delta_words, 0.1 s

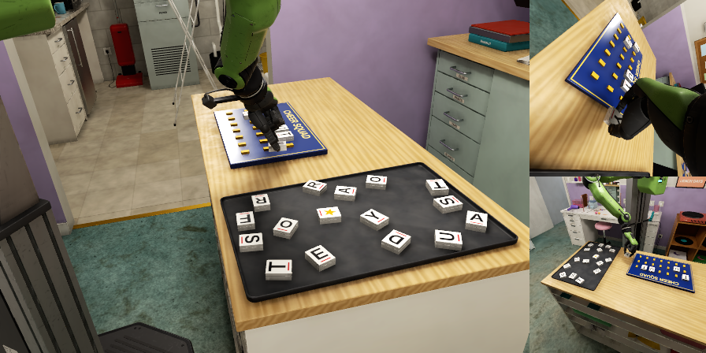R -2 396 881, 40 91 -14, 2 14 99, 15, tips 15 26 124, 16 68 125, 7 44 63, -10 44 56. Base. Camera 1344, -3 48 88, 100 7 0

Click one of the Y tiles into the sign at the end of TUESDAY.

R left 1 away 1 tipaway 0 close 15t502517495i502483495m500500500r500500500 B500500552
